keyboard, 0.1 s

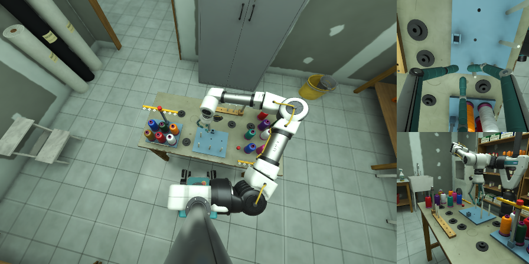R 44 896 380, -3 100 3, -60 1 -80, 21, tips 0 -17 199, 15 9 200, -15 9 200. Base. Camera 1037, 0 93 36, 100 0 0

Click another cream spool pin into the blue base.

> d16 r1 w17 q1
